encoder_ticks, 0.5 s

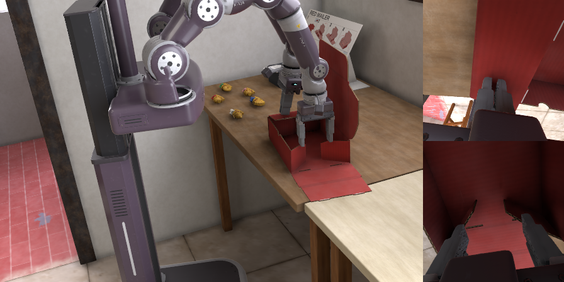R joints -12 45 26 85 1 23 -82, 464 -98 84, 0 1 -100, 100 6 0, 76. L joints -14 37 36 80 4 38 15, 411 92 110, -21 1 -98, 7 -100 -3, 7. Torso joints 771. Base. Camera 122 -1425 754, 2 90 -43, 99 -8 -11
1906,2565,2346,3017,2058,2311,1118,76,1888,2466,2459,2964,2088,2485,2221,7,771,0,0,2048

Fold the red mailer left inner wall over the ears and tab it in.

1907,2580,2346,3006,2064,2314,1114,76,1838,2521,2443,2922,1999,2511,2354,9,770,0,0,2048
